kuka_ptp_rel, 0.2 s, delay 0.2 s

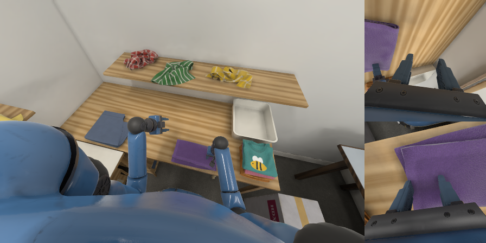R joints -18 -1 103 0 -102 18, 411 -108 808, 0 -1 -100, -1 100 -1, 53. L joints 12 -7 139 24 -96 -82, 463 207 1016, 60 -28 -75, 80 26 55, 50. Torso joints 701. Base. Camera 100 18 1616, 56 14 -82, 24 -97 0

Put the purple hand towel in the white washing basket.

R: PTP_REL {A1 0.00, A2 -0.04, A3 -0.60, A4 0.00, A5 0.63, A6 0.00}
